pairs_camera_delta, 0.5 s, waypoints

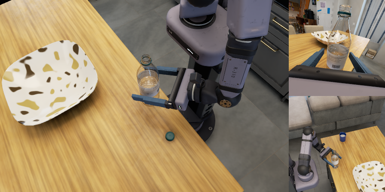R -6 -44 712, -89 -15 44, 35 -83 42, 106. Camera 706, -8 -47 -88

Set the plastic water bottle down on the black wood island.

position x=+33 y=+6 z=-13 rotation rx=-0.1 ry=+0.0 rz=-0.1
